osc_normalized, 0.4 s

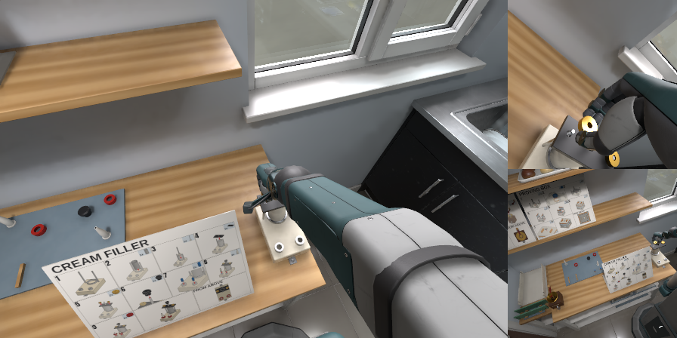R 97 544 218, 0 0 -100, 9 100 0, 20, tips 14 29 124, 20 64 126, 4 64 125. Base. Head 72 54. Camera -37 243 787, 18 55 -81, 95 -31 0

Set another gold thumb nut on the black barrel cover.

[-0.006, 0.001, -0.064, 0.000, 0.000, 0.000, 0.90, 0.000, 0.000, 0.000, 0.000, 0.000, 0.000, 0.000, 0.000, 0.000, 0.000, 0.000, 0.000, 0.000, 0.000]
